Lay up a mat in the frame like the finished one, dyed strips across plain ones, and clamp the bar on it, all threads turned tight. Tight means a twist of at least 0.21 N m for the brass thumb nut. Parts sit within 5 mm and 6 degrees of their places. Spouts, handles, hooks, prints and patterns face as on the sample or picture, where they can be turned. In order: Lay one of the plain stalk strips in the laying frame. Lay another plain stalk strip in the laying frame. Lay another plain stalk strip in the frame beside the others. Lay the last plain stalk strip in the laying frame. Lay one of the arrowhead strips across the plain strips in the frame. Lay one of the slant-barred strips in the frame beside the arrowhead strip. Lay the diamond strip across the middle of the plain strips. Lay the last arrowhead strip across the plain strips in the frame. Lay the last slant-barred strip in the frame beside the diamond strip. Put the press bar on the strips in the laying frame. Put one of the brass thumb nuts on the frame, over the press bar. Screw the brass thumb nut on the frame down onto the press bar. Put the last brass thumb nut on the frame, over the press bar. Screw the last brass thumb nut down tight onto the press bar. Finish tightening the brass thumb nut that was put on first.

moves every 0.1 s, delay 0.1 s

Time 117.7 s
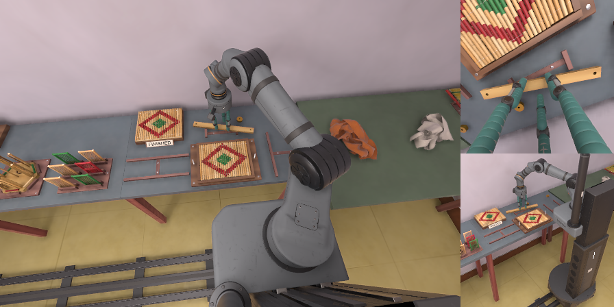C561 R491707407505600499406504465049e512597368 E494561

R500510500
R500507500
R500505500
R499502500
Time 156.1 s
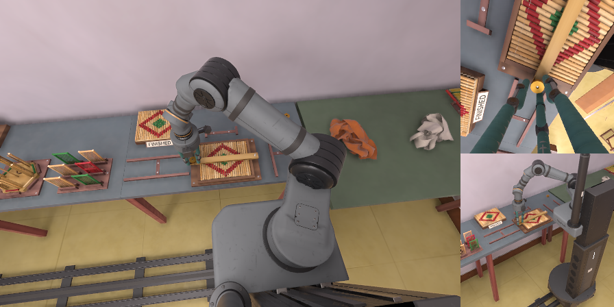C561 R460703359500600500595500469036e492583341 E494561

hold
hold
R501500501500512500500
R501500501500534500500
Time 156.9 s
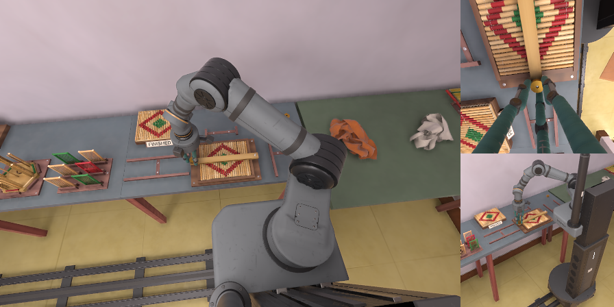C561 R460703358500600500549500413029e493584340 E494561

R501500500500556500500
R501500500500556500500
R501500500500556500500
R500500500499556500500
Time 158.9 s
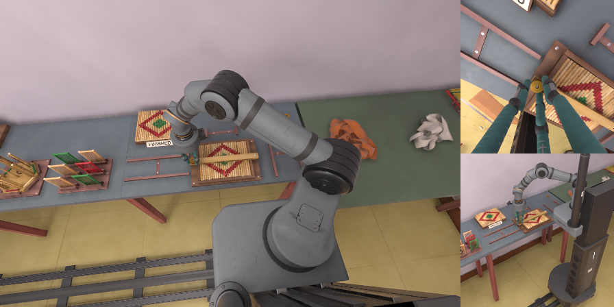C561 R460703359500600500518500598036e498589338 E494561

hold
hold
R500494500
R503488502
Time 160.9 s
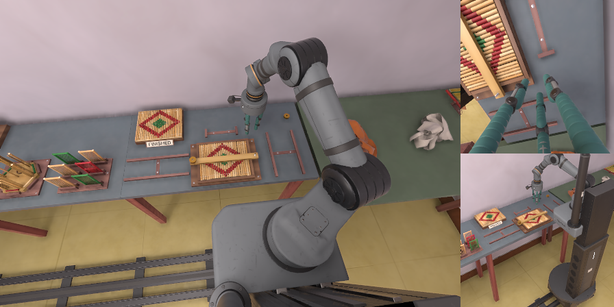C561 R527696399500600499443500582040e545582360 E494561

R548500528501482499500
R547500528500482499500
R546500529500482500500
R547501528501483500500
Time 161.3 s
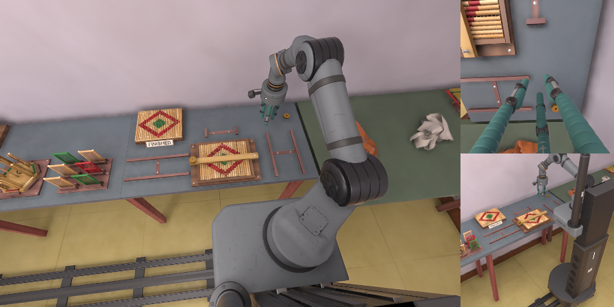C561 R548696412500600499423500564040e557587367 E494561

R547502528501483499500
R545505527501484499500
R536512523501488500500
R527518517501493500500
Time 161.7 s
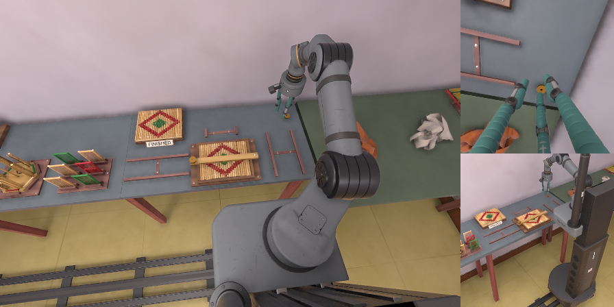C561 R568697423499600499410500544040e567596373 E494561

R515518510
R506515504
R500508501
hold
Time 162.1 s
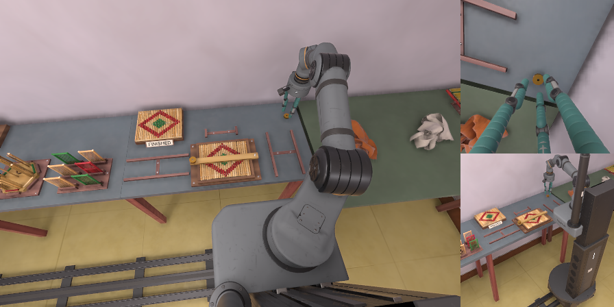C561 R573704427499600500409499540040e568603375 E494561

hold
R500500500
hold
hold
R500503501
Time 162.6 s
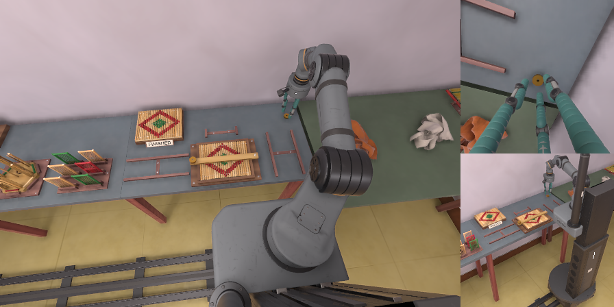C561 R573704427500600500409500541040e568602375 E494561

R500507501
R499512501500499499500
R499514501500498499500
R499513501
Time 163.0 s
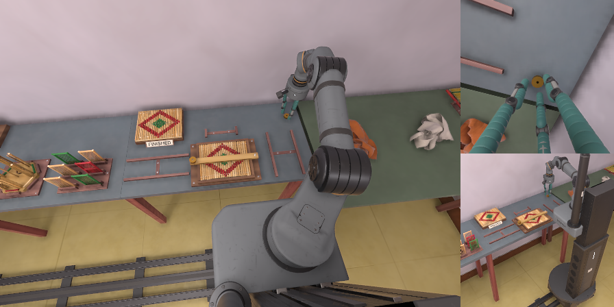C561 R573709427500600500408500539040e567606376 E494561

R500510501
R500507500
R500505500
hold
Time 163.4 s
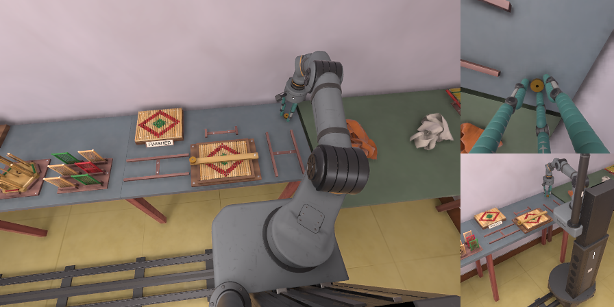C561 R573712427500600500408500539040e567609377 E494561

hold
hold
R500500500500500500484
hold
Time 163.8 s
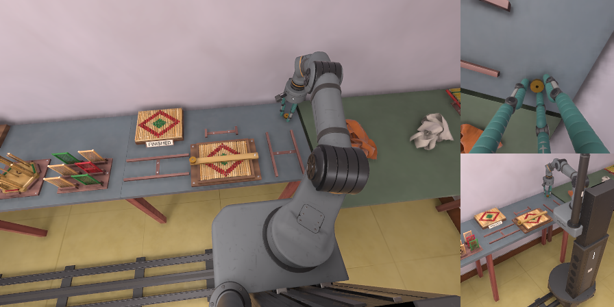C561 R573713427500600500408500539039e567609377 E494561

hold
hold
hold
hold
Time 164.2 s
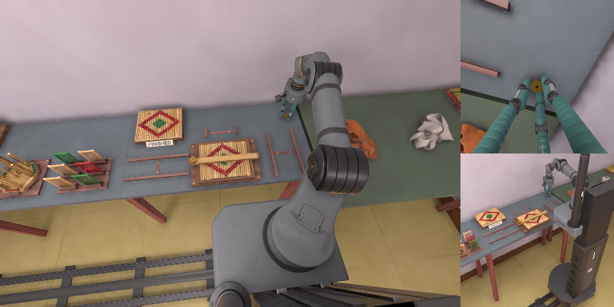C561 R573713427500600500408500539028e567609377 E494561

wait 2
R500494500
R500487500
R500477499e503486494
R499469498500498501500e503477494
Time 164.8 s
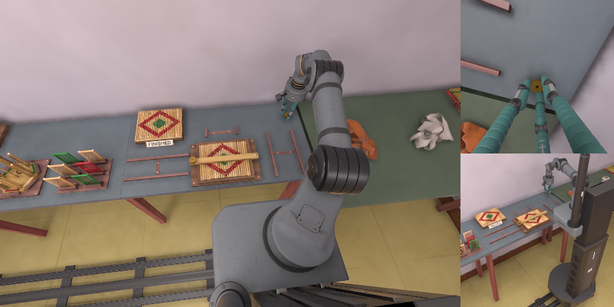C561 R573709427500600500408500539028e568605376 E494561

R496462493500492501500e501466492
R489460486499486500500e497461486
R481467476499483500500
R476480466499483500500
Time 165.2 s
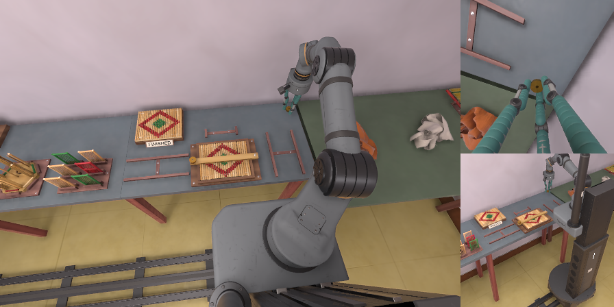C561 R569693423500600501403500525028e567590370 E494561

R473491462499482500500
R472497461499482500500
R471500460499482501500
R471500460499482501500
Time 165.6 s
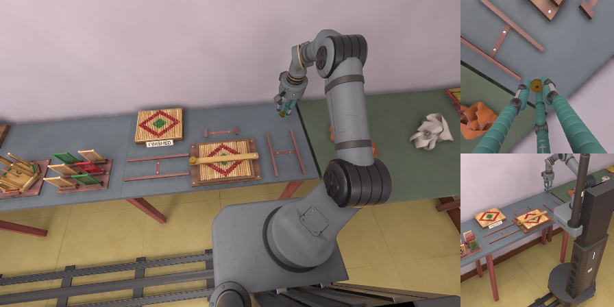C561 R558690407500600501400500499028e562578359 E494561

R471500461499482500500
R471500461499482500500
R472500461499482500500
R472500461499482501500e485491480
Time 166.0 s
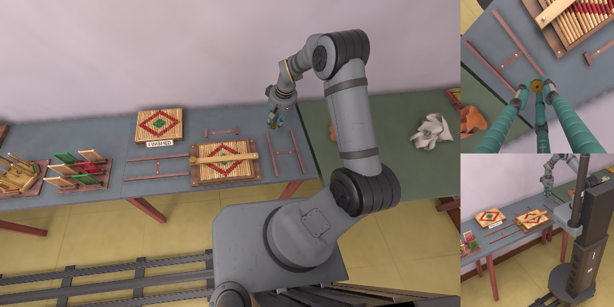C561 R546690390500600501404500472028e555571350 E494561

R472500461499482501500e484491480
R473499462499484500500e482491482
R475500467499486500500e484493484
R479500472499490500500e486496485
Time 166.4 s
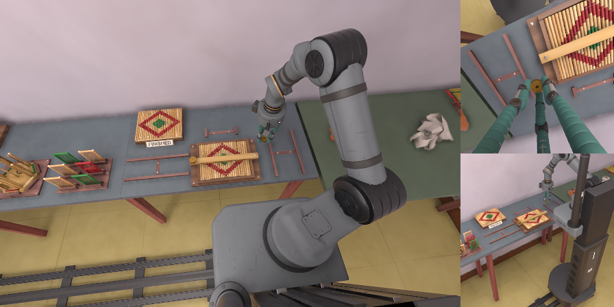C561 R534690374500600501414500449028e547567342 E494561

R486500479499495500500e490498490
R491499487499498501500
R495500494
hold
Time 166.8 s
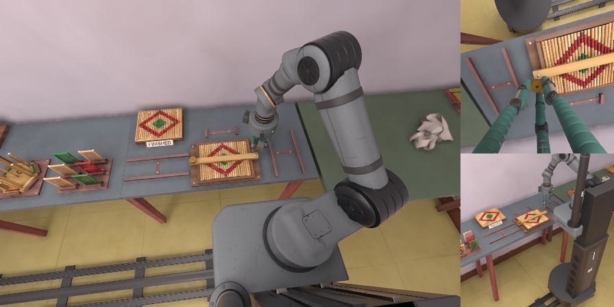C561 R528690366499600500418500442028e545566338 E494561

hold
hold
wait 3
R500502500
R500505500
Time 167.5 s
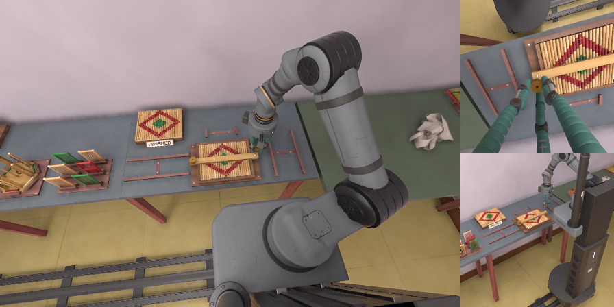C561 R528690366499600500418499442028e545567339 E494561

R500510500
R499513500501500499500
R499515500
R499513500
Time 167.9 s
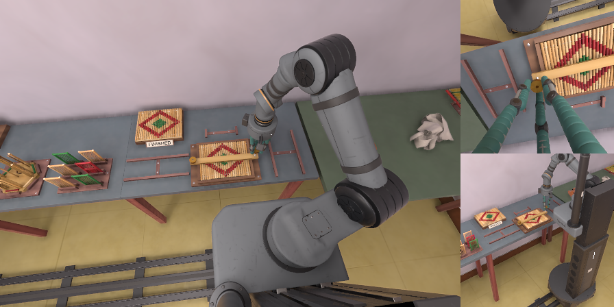C561 R528695366500600500418500443028e543571341 E494561

R500510500
R500506501
hold
hold
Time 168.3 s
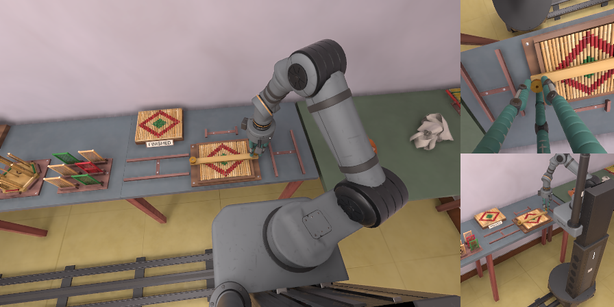C561 R528699366500600500418500442028e542573342 E494561

hold
R500501499
R500504499
R500505500
R500505501
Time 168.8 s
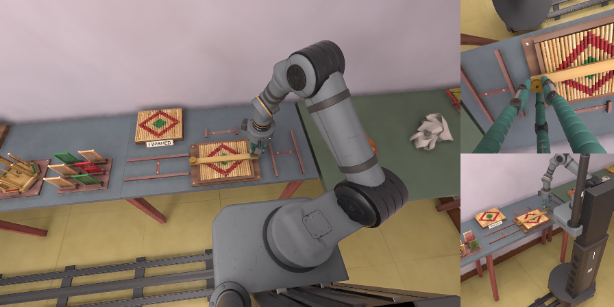C561 R528700366500600500418500442028e542574342 E494561

R500505500
R500506500
R500504500
R500502500
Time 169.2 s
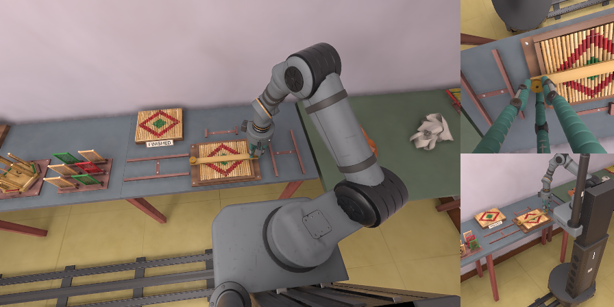C561 R528702366500600500418500442028e541575343 E494561

hold
hold
R500500500499520500507
R500500500499541500500
R500500500500550500500
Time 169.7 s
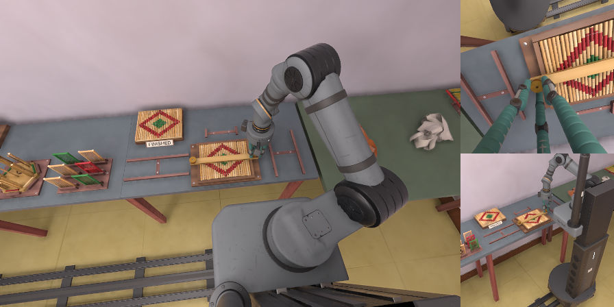C561 R528702366500600500408500460028e541576343 E494561

R500500499500549500500
R500500499500549500500e503503494
R500500499500549500500
R500500499500550500500
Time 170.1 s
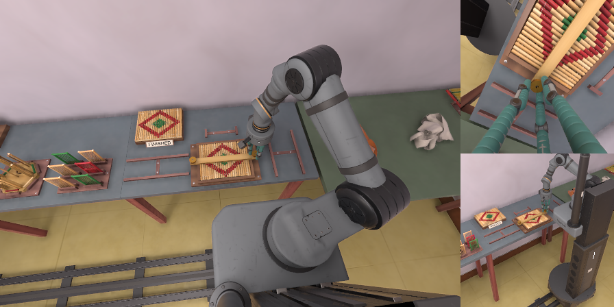C561 R528701366500600500405500532028e542576341 E494561

R500500500500550500500
R500500500500550500500
R499500500500549500500
R499500500500550500500e503504492
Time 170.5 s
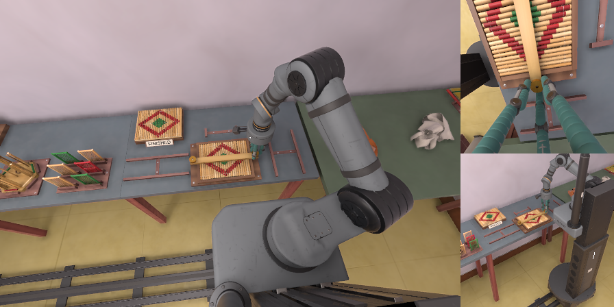C561 R528701366500600500451500587028e543576341 E494561

R499500500500550500500
R499500500500550500500
R499500500500550500500
R499500500500550500500
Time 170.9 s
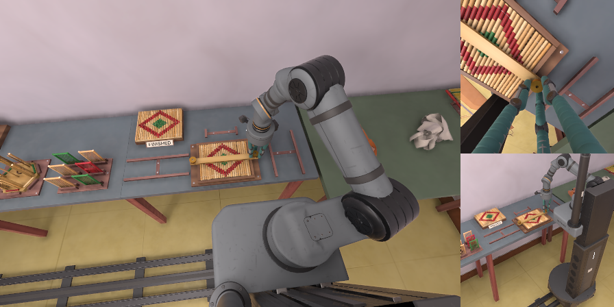C561 R528702366500600500524500597028e544579338 E494561

R499500500500547500510
R499500500500529500507
R499500500500510500500
hold
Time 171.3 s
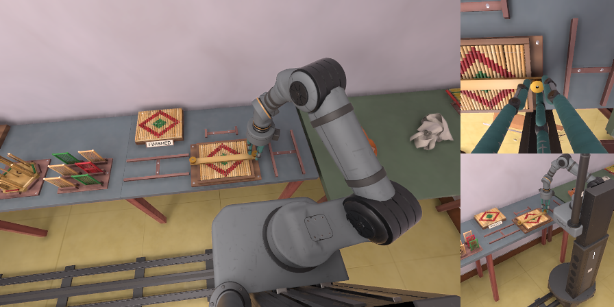C561 R528702366500600500570500571036e544580338 E494561

R501500500500496500500
R501500500500477500500
R500500500500456500500
R499500500500446500500
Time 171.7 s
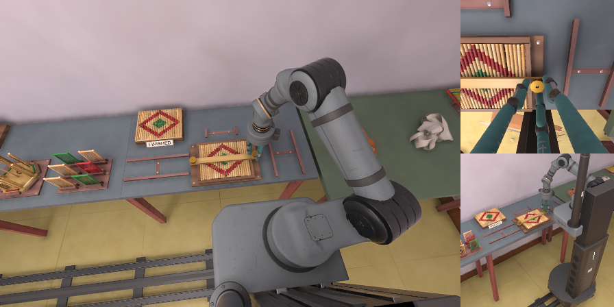C561 R528702366500600500552500585036e544579339 E494561

R500500500500444500500e499498502
R501500500500445500500
R501500500500444500500
R500500500500444500500
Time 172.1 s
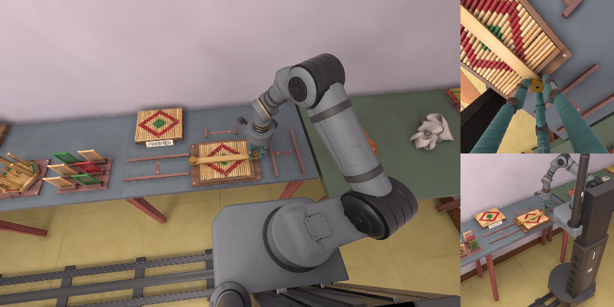C561 R528702366500600500473500596036e543578340 E494561

R499500500500444500500
R500500500500444500500
R500500500500445500500
R500500500500445500500e499500501
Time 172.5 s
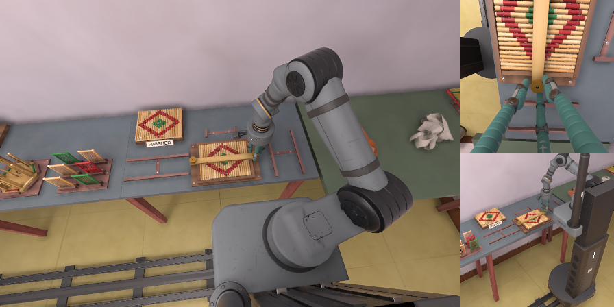C561 R528702366500600500411500545036e542576342 E494561

R500500500500444500500
R500500500500444500500
R500500500500445500500
R500500500500444500500
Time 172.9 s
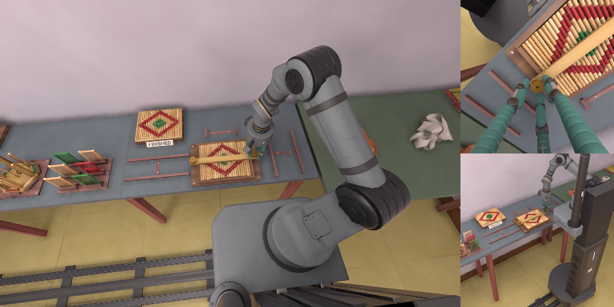C561 R527702366500600500407500464036e541576343 E494561

R500500500500444500500
R500500500500444500500
R500500500500445500500e499500501
R500500500500444499500
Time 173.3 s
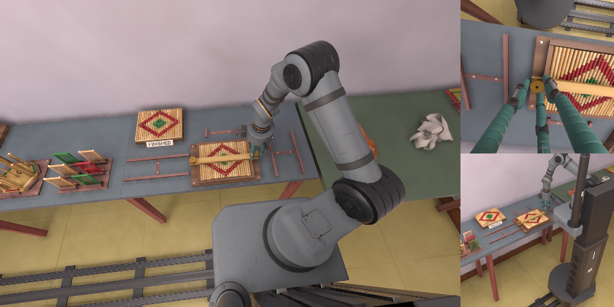C561 R528702366500600500463500407036e541575345 E494561

R500500500500444500500
R500500500500444500500
R500500501500448500500
R500500500500468500500
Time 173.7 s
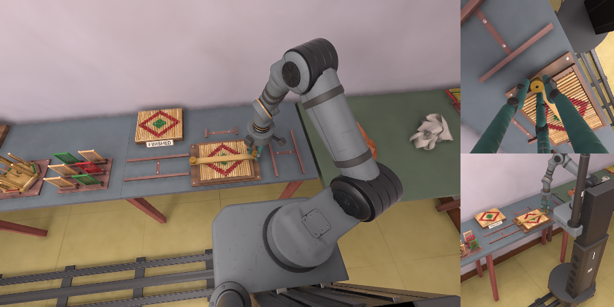C561 R528702366500600500544500410036e540574346 E494561

R500500500500488500500
hold
hold
R500500500500501500491
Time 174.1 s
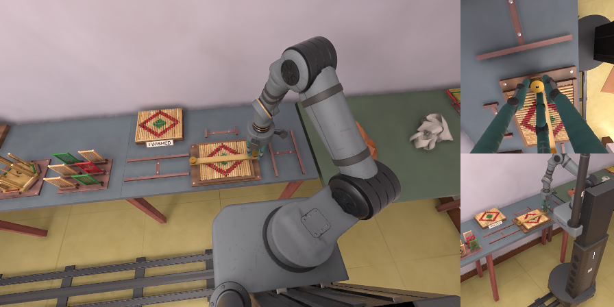C561 R528702366500600500561500420036e539574346 E494561

hold
hold
hold
R500500500500504500500
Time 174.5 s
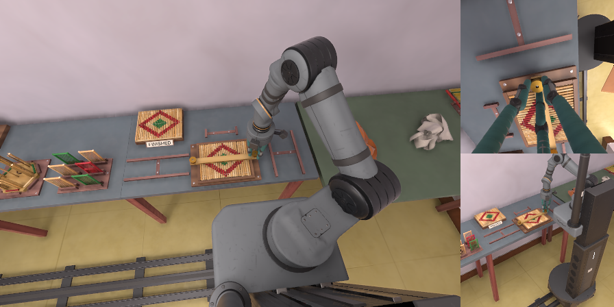C561 R528702366500600500560500420029e539574346 E494561

R500500500500523500497
R500500500500543500500
R500500500500553500500
R500500500500556500500
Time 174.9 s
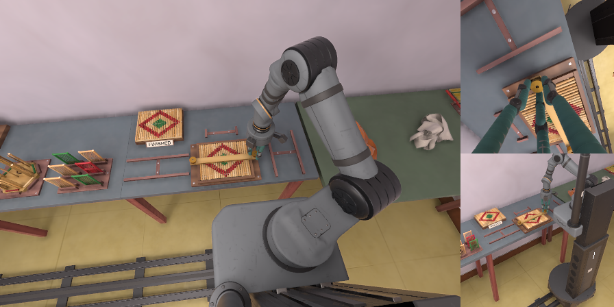C561 R528702366500600500521500402029e539574346 E494561

R500500500500555500500
R500500500500556500500
R500500499499555500500
R500500499499556500500
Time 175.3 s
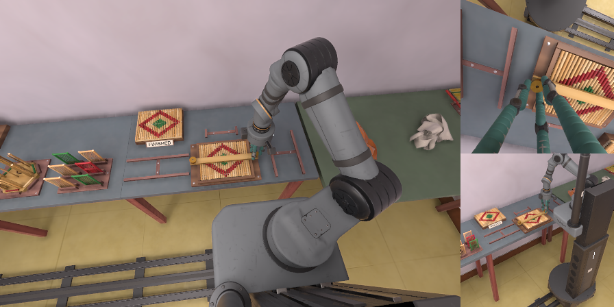C561 R528702366500600500443500418029e540574346 E494561

R500500499500556500500
R500500499500555500500
R499500499500555500500
R499500499500556500500
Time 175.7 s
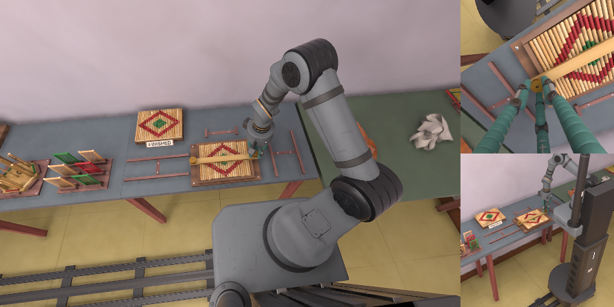C561 R528702366500600500401500486029e540575345 E494561

R499500500500555500500
R499500500500556501500
R499500500500556501500e510510482
R499500500500555500500
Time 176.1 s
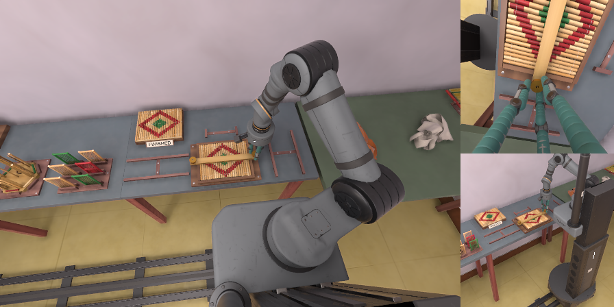C561 R528702366500600500423500564029e542576342 E494561

R499500500500555500500
R499500500500556501500
R499500500500556501500
R499500500500555500500e503504493
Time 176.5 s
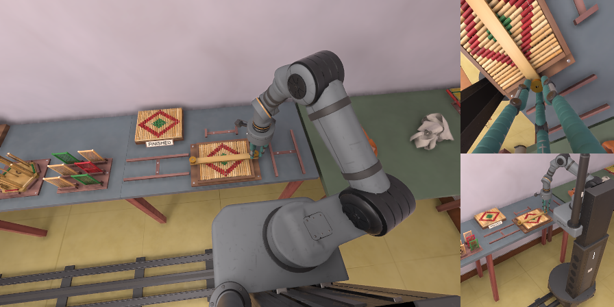C561 R528702366500600500495500600029e543578339 E494561

R499500501500555500500
R499500501500552500507
R499500501500532500500
R499500501501512500500
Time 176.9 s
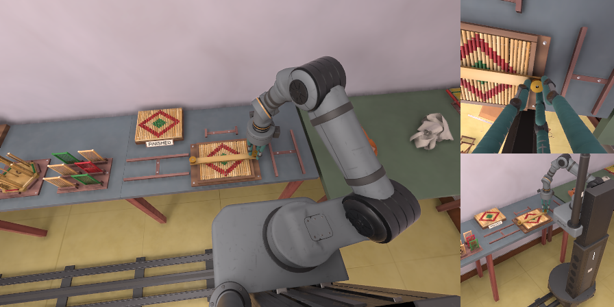C561 R528702366500600500565500576030e544579338 E494561

hold
R501500499500496500500
R501500500500476500500
R500500500500456500500
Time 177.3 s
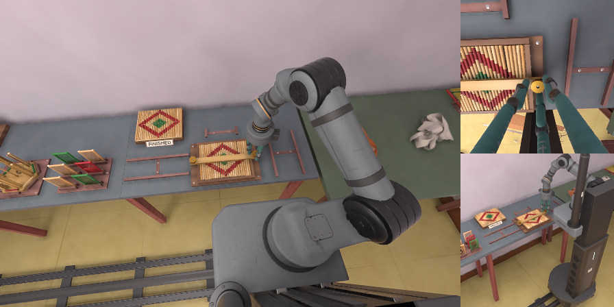C561 R528702366500600500564500577036e544579338 E494561

R500500500500446500500
R500500500500444500500
R500500500500444500500e499498503
R500500500500444500500
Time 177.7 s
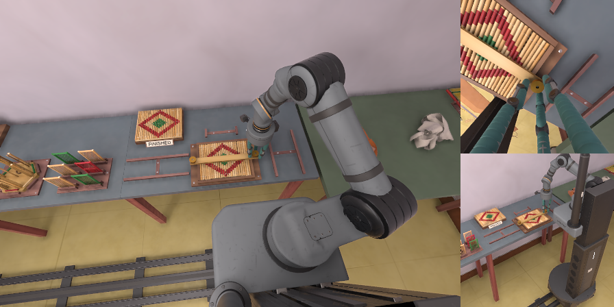C561 R528702366500600500490500600036e543577340 E494561

R500500500500444500500
R500500500500445500500
R500500500500445500500
R500500500500444500500
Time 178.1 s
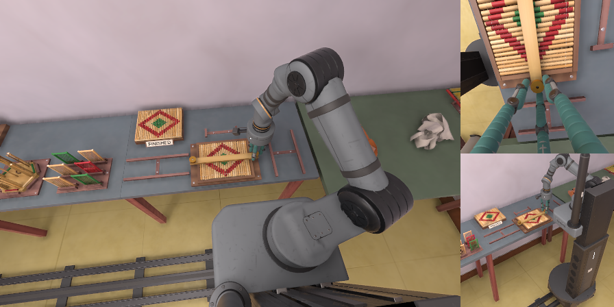C561 R528702366500600500420500560036e542576342 E494561

R501500500500444500500
R500500500500444499500
R500500500500445499500
R500500500500444500500e499500501
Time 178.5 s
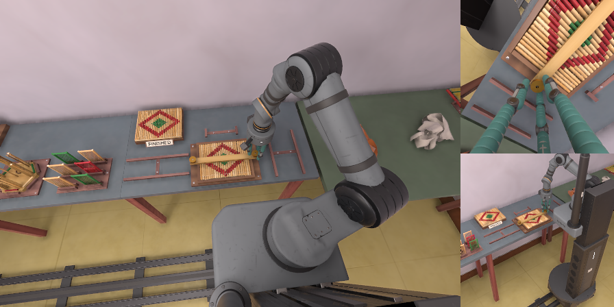C561 R527702366500600500402500481036e541575344 E494561

R500500500500444500500
R500500500500444500500
R500500500500445500500
R500500500500445500500
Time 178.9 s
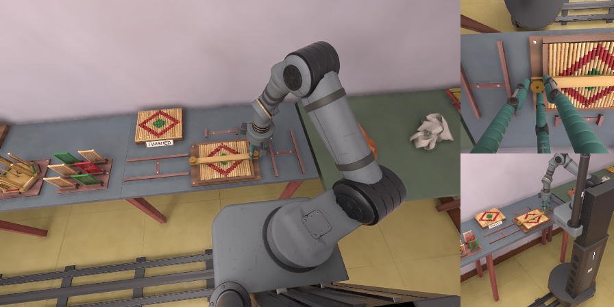C561 R527702366500600500448500415036e540575345 E494561

R500500500500444500500e498500501
R500500500500445500500
R500500500500445500500
R500500500500448500500
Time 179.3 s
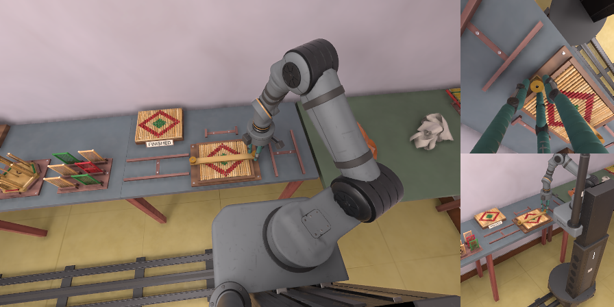C561 R528702366500600500527500404036e540574346 E494561

R500500500500467499500
hold
hold
R500500500500500500490
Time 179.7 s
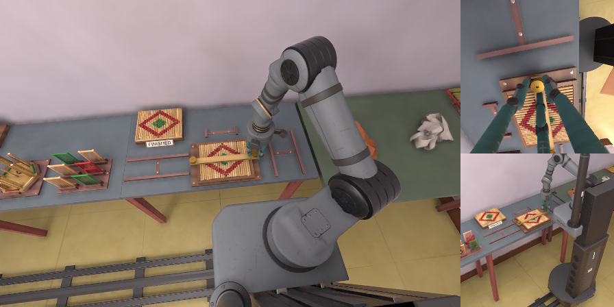C561 R528702366500600500562500422036e539574347 E494561

hold
hold
hold
R500500499500504500500
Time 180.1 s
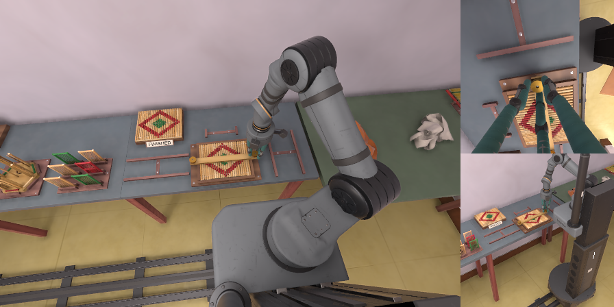C561 R528702366500600500563500422029e539574346 E494561

R500500499500523500500
R500501499500544500500
R500501499500554500500
R499501500500555500500
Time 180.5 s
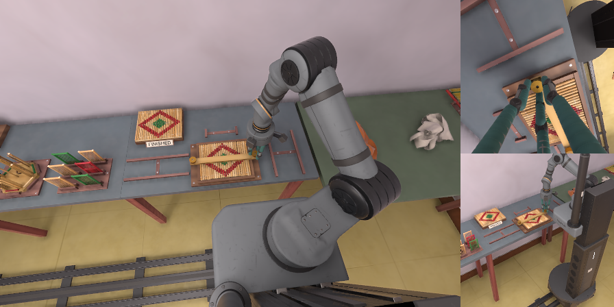C561 R528702366500600500524500403029e539574346 E494561

R499501500500556500500
R499500500500556501500
R499500500500556501500
R499500500500555500500
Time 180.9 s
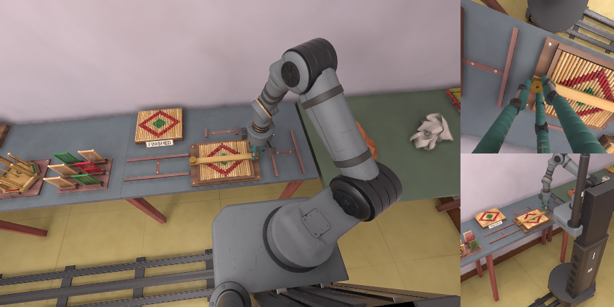C561 R528702366500600500445500417029e540575345 E494561

R499501500500555500500
R499501500500556501500e506506490
R499500500500556501500
R499500500500555500500
